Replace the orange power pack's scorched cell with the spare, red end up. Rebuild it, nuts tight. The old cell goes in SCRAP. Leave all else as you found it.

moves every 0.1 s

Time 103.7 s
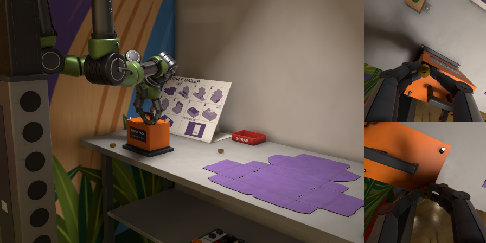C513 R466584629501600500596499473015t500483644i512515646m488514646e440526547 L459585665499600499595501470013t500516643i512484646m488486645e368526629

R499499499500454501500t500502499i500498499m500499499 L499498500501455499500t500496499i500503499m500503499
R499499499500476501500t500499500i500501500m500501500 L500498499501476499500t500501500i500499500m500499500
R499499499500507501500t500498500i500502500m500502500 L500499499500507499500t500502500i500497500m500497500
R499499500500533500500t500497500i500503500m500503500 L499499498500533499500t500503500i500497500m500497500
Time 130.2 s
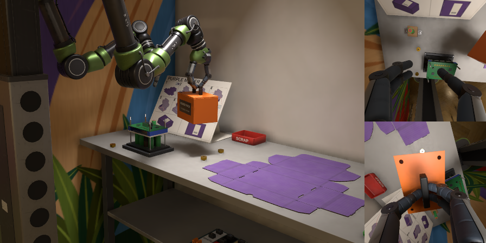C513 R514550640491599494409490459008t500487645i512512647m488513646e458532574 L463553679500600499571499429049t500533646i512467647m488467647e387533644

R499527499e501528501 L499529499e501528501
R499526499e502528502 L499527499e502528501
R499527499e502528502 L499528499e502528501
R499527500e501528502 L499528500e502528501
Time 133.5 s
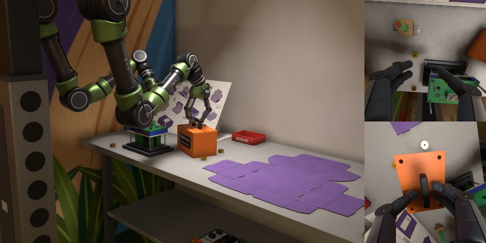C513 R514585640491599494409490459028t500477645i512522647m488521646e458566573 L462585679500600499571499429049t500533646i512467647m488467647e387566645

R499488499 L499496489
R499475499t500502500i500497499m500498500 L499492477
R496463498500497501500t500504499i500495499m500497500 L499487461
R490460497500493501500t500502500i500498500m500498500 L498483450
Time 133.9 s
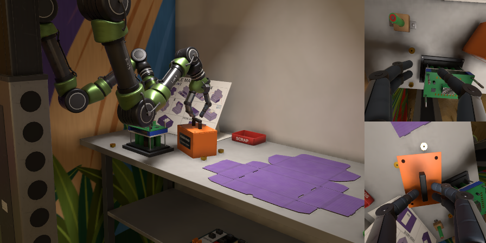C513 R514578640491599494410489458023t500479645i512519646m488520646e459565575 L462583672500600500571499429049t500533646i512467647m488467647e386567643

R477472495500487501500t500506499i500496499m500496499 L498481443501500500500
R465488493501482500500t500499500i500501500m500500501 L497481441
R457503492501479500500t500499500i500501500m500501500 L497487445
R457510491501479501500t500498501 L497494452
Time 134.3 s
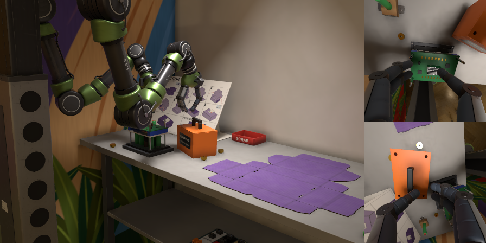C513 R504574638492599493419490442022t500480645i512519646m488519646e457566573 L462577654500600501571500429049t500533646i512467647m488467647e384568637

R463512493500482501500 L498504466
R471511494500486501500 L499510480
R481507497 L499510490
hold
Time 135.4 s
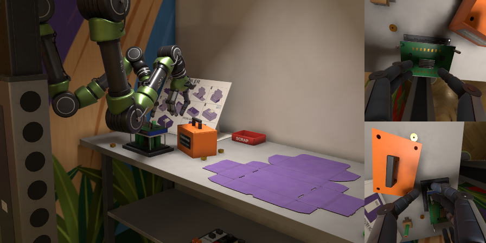C513 R495577636492599492429489430023t500480646i512520646m488520646e451568566 L462580648500600500571500429049t500533646i512467647m488467647e380569633

L500507498
L500515498500501500500
L500521497
L500523498
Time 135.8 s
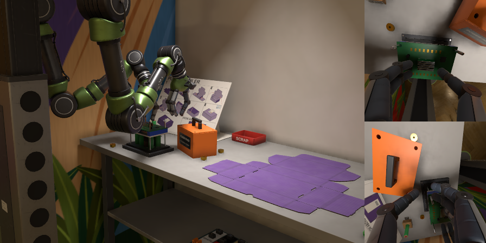C513 R495577636492599492429489430023t500480646i512520646m488520646e451568567 L462585647500600500570500429049t500533646i512467647m488467647e379569633

L499521498500500500500
L499517499t500496500i500505500m500505500
L499512499t500493500i500508500m500507500
Lt500495499i500504499m500504499
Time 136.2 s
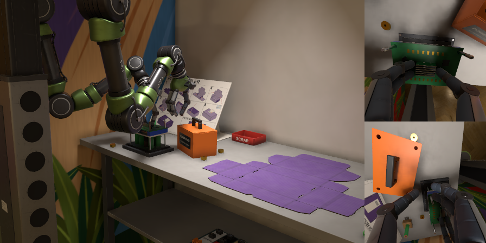C513 R495577636492599492429489430023t500480646i512520646m488520646e451568567 L462590647500600500570500429040t500529646i512472647m488472647e376570632

L500503499t500497500i500503500m500504500
Lt500498500i500506500m500506500
Lt500501500i500505500m500505500
Lt500497499i500502499m500502499
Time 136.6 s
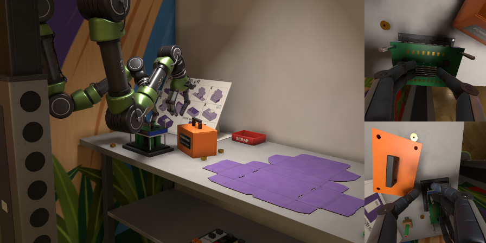C513 R495577636492599492429489430023t500480646i512520646m488520646e451568567 L462591647500600500570500429038t500529646i512474647m488475647e376570631

L499498500t500489497i500505498m500505498
L499496500t500483495i500509497m500510497
Lt500483495i500511497m500512497
Li500513496m500513496
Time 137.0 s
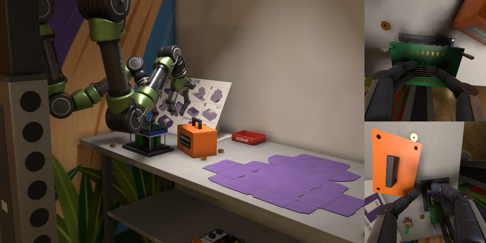C513 R495577636492599492429489430023t500480646i512520646m488520646e451568567 L462590647500600500570500429035t500526645i512474646m488474647e376570632

hold
L499499499
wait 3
L499488499
L499476499
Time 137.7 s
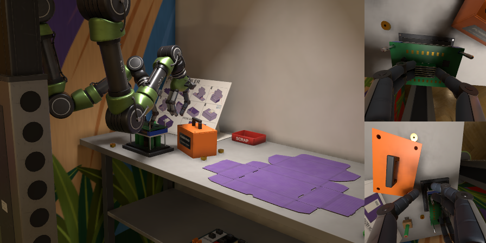C513 R495577636492599492429489430023t500480646i512520646m488520646e451568567 L462589647500600500570500429035t500526645i512474646m488474646e377570632

L500465499
L501460501
L506460509
L513464519
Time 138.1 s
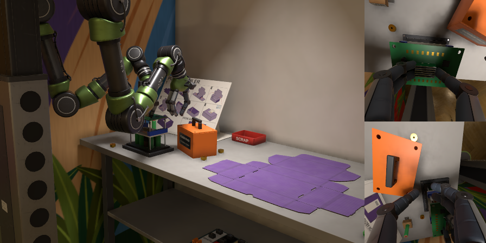C513 R495577636492599492429489430023t500480646i512520646m488520646e451568567 L463578647500600500570500429035t500526645i512474646m488474646e382569634

L522478533
L530493544500500501500
L535508551
R498500500 L536518552
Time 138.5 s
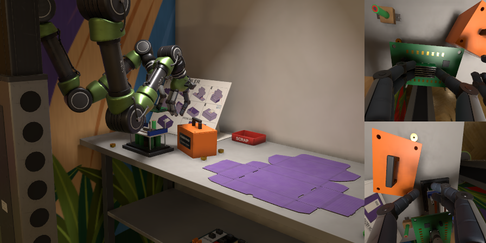C513 R495577636492599492429489430023t500480646i512520646m488520646e451568567 L471574660499600500570500429035t500526645i512474646m488474646e393565641

R488500503 L533531547
R476500507 L527543540
R460500512 L520555530
R449501516 L513562521
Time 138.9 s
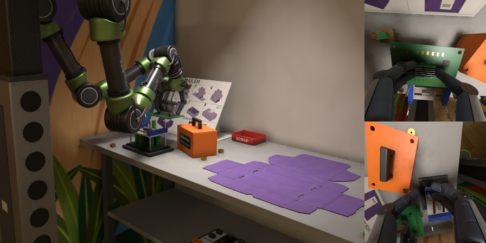C513 R489578638492599492429489430023t500480646i512520646m488520646e449569566 L481586673499600499570501429035t500526645i512474646m488474646e399561647

R442502519 L507566512
R440503520 L503565506501500500500
R445507518 L500557501
R453512515 L499547499
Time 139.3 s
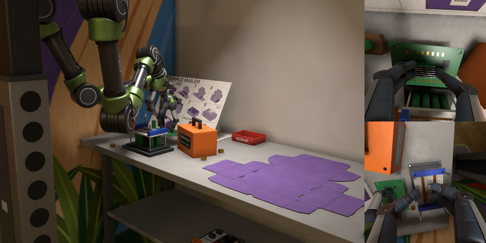C513 R471579644493599492429489430023t500480646i512520646m488520646e445569567 L483606677498600500570501429035t500526645i512474646m488474646e397562646

R467516510 L499534499
R480517506 L499523499501500499500t500489497i500510498m500510498
R491513502 L499514499t500496499i500503499m500503499
Lt500501500i500499500m500499500
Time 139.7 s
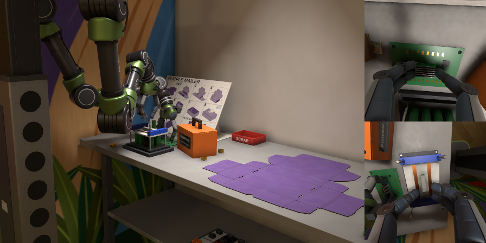C513 R463584647493599492429489430023t500480646i512520646m488520646e443569565 L483615677499600500570501429035t500526645i512474647m488474647e396563646

Lt500502500i500498500m500498500
Lt500503500i500497500m500497500
Lt500504500i500496500m500496500
Lt500505500i500496500m500496500
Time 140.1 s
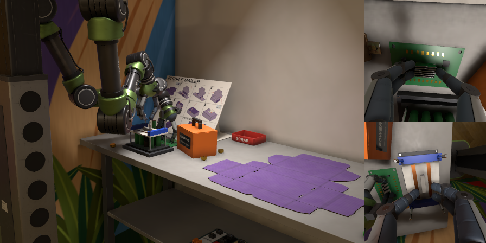C513 R463585647492599492429489430023t500480646i512520646m488520646e443569565 L483616677499600501570501429042t500530645i512471647m488471647e396563645

hold
Lt500502501
hold
hold
R499508499 L500487499t500495500i500505500m500505500
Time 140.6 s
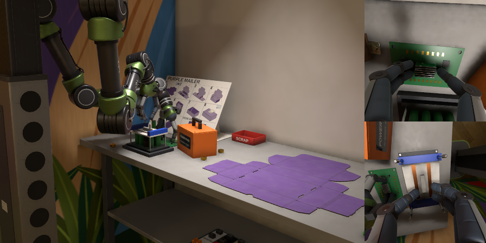C513 R463585647492599492429489430023t500480646i512520646m488520646e443569565 L483616677499600501570501429048t500533646i512468647m488468647e396563645

R499516500501499500500 L498474499499500499500
R499523499 L491463499494500494500t500495500i500505500m500505500
R500524499 L481460498489500489500t500495500i500505500m500505500
R500522499500499499500 L469465497485500485500t500495500i500505500m500505500
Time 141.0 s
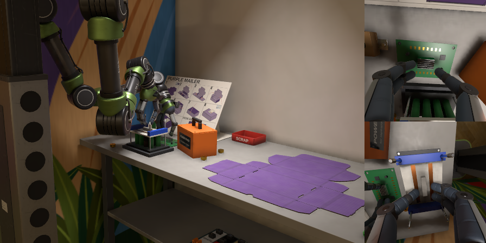C513 R463590647492599492430489430023t500480646i512520646m488520646e442570562 L481607676504600496570494429036t500527646i512474647m488474647e393564645

R499518499t500504500i500497500m500497500 L462470496483500484500t500495500i500505500m500505500
R499513500t500505500i500496500m500496500 L463478495484500485500t500495500i500505500m500505500
Rt500505500i500496500 L468484496487500488500t500495500i500505500m500505500
Rt500505500i500496500m500496500 L479490496491500492500t500495500i500505500m500505500
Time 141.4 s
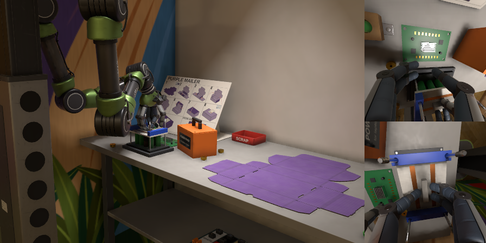C513 R463595647493599492430490429016t500484646i512516646m488517646e442570560 L470599675520596480567471432024t500521645i512480647m488480647e382567643

R500501499t500505500i500496500m500496500 Lt500495500i500505500m500505500
Rt500505500i500496500m500496500 L496498498t500495500i500505500m500505500
Rt500500499i500496500m500496500 Lt500495500i500505500m500505500
R500498499t500504498i500498499m500498499 Lt500495500i500505500m500505500
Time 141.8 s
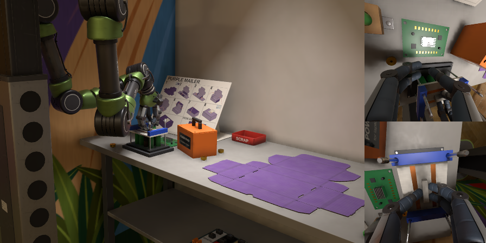C513 R463596647493599492430490429009t500487646i512514647m488514647e442570560 L468598674524594475566466433012t500515645i512485647m488485647e380568642

R499497499t500512495i500492497m500492497 Lt500495500i500505500m500505500
R500496499t500520490i500487494m500487494 Lt500495500i500505500m500505500
Rt500521489i500485493m500485493 Lt500495500i500505500m500505500
Ri500484493 Lt500495500i500505500m500505500
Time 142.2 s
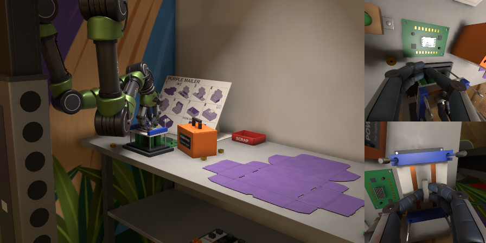C513 R463595647493599492430490429006t500490644i512513646m488513646e442570560 L468598674524594475566466433001t500509646i512491647m488491647e380568642

Rt500519491m500484493 Lt500498500i500503500m500502500
R499499499 Lt500494497i500505498m500505498
Lt500488494i500510496m500510496
Lt500482490i500514493m500515493
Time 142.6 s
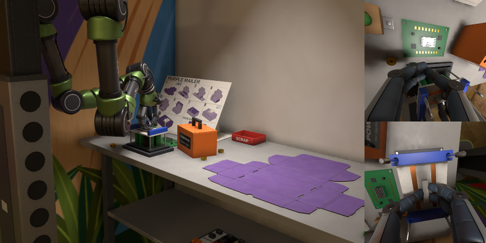C513 R463595647493599492430490429006t500490644i512513646m488513646e442570560 L468598674524594475566466433000t500505644i512495646m488495646e380568642

Lt500485492m500513494
Lt500492496i500507497m500507497
Lt500499500i500501500m500502500
Lt500502501i500499500m500499500
hold
R500497499
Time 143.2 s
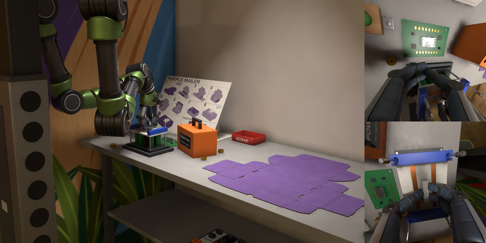C513 R463595647493599492430490429006t500489645i512513646m488513646e442570560 L468598674524594475566466433000t500504644i512495646m488495646e380568642

R500488499
R500476499 Lt500499500i500501500
R499465499 Lm500501500
R499459500
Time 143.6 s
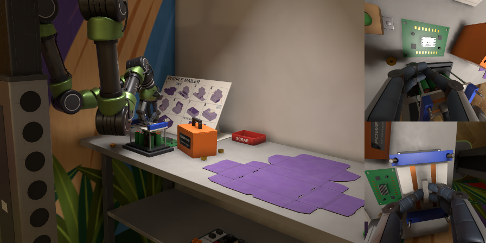C513 R463588647493599493430490429006t500490645i512513646m488513646e442570562 L468598674524594475566466433000t500504644i512495646m488495646e380568642

R499456500
R501456497
R507460488500502500500 Li500502499m500502499
R516466475500505500500
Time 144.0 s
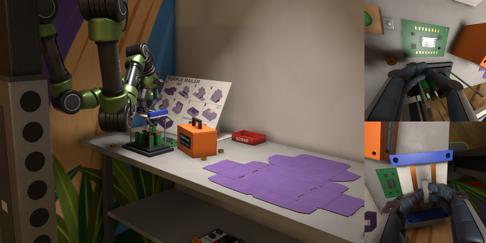C513 R464575646493600493429490430006t500490645i512513646m488513646e443569568 L468598674524594475566466433000t500504644i512495646m488495646e380568642

R526480461500507500500
R533493450500508500500
R537503444499509500500
R538508442499509500500
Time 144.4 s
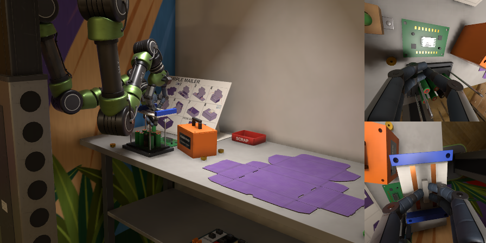C513 R473572633492599493424490435006t500490645i512513646m488513646e444570562 L468598674524594475566466433000t500504644i512495646m488495646e380568642

R538514442499509500500
R537520444499509500500
R534530449499509500500
R529540455499509500500
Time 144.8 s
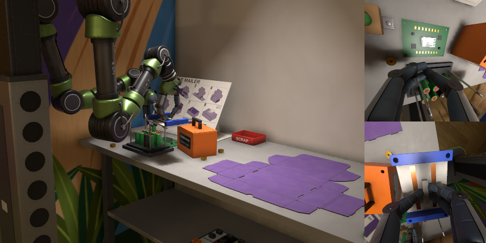C513 R486579614491599494418489444006t500490645i512513646m488513646e441571549 L468598674524594475566466433000t500504644i512495646m488495646e380568642

R523551464499509499500t500518492i500483493
R516559473500509499500
R510563483500509499500
R505563491500508499500
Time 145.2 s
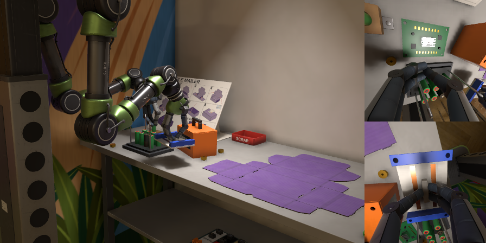C513 R492598606490599494413489453006t500489645i512513646m488513646e433570538 L468598674524594475566466433000t500504644i512495646m488495646e380568642

R501556496500507499500
R500546498500505499500
R499533499500503500500
R499523499t500514494i500488495m500488495
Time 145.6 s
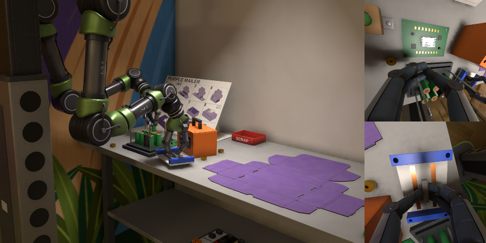C513 R492612606490599494410489457006t500489645i512513646m488513646e430570534 L468598674524594475566466433000t500504644i512495646m488495646e380568642

R499514499t500505498i500496498m500496498
Rt500499500i500501500m500501500
Rt500498500i500502500m500502500
Rt500497500i500503500m500503500
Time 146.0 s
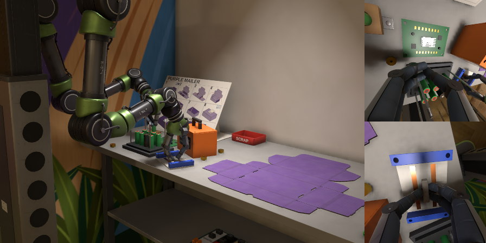C513 R492615606490599494410489458011t500487645i512515647m488515646e429569534 L468598674524594475566466433000t500504644i512495646m488495646e380568642

Rt500496500i500504500m500504500
Rt500493500i500505500m500505500
Ri500503500m500503500
hold
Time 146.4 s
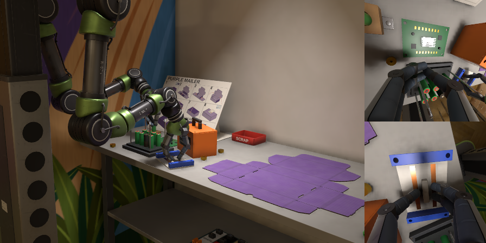C513 R492615606490599494410489458022t500481645i512519647m488519646e429569534 L468598674524594475566466433000t500504644i512495646m488495646e380568642

Rt500497500
hold
R500498500t500498500i500501500m500501500
R499488500
R499474500
R498457501501497499500
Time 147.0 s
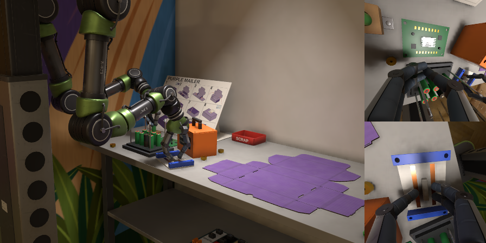C513 R492612606490599494410489458025t500478645i512520647m488520646e430570534 L468598674524594475566466433000t500504644i512495646m488495646e380568642

R496445503502494498500t500501500
R492439509502491498500
R487438517502490498500
R480444527502489498500
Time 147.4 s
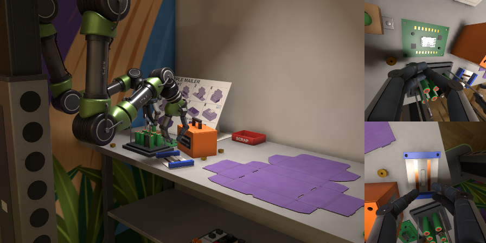C513 R491597608492600496413491452024t500479645i512520647m488520646e433570537 L468598674524594475566466433000t500504644i512495646m488495646e380568642

R474452536502489498500
R468464544502489498500
R465474550502490497500
R462482553502490497500
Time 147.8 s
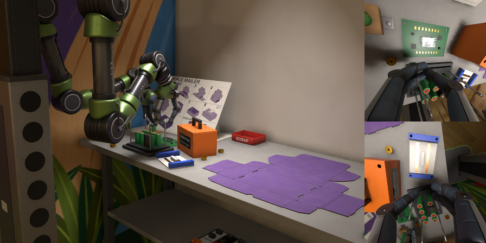C513 R482581621496600497420495441024t500479645i512520647m488520646e439571546 L468598674524594475566466433000t500504644i512495646m488495646e380568642

R462488554502490498500
R464491551503491498500
R467494545502492498500
R474495536502493499500
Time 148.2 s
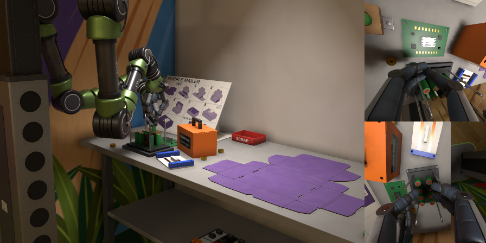C513 R470578637499600499426499433024t500479645i512520647m488520646e442571556 L468598674524594475566466433000t500504644i512495646m488495646e380568642

R480496527501495499500
R488497516501497500500
hold
R497499502501499500500
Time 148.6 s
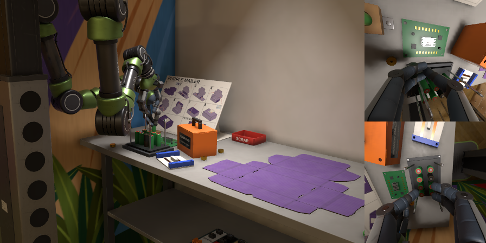C513 R465577644500600499429500430024t500479645i512520647m488520646e442570561 L468598674524594475566466433000t500504644i512495646m488495646e380568642

hold
hold
hold
hold
R498508497500496500500 L499486499
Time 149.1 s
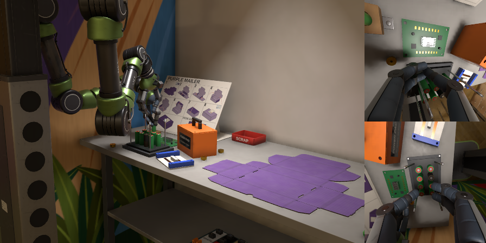C513 R465577644500600500429500429024t500479645i512520647m488520646e442570561 L468598674524594475566466433000t500504644i512495646m488495646e380568642

R496518495500491500500 L498472498499500499500
R494527493500487500500 L494454494498500498500
R493532492500484500500 L488445488498500498500
R493533492500484500500 L477448477498500497500
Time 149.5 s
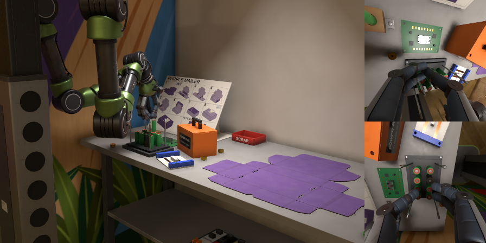C513 R464584643500600500438500422024t500479645i512520647m488520646e441571555 L466586673525593474566464434000t500504644i512495646m488495646e380568643

R493533492500484500500 L468461467497500498500
R494529493501486500500 L463487459497500498500
R495523494501488500500 L465511458497500498500
R496514496 L475531466497500498500
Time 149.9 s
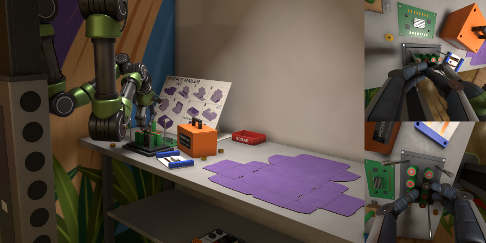C513 R462594641500600500451500413024t500479645i512520647m488520646e440571547 L456579662528592472565461435000t500504644i512495646m488495646e372570635

L486541476497500498500
R499502499 L496542485
L501538490
L503529493
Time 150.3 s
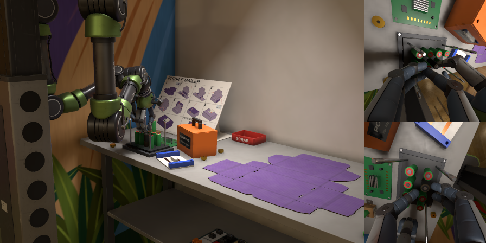C513 R462596641500600500454500411024t500479645i512520647m488520646e440571546 L454592655529591470564458436000t500504644i512495646m488495646e364571628

L503521495
hold
hold
hold
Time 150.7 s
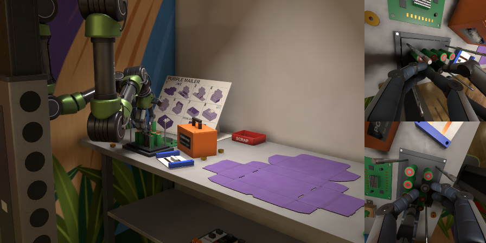C513 R462596641500600500454500411024t500479645i512520647m488520646e440571545 L455597654529591470564458436000t500504644i512495646m488495646e363571627

hold
hold
L500501499
L500504499
L500507498
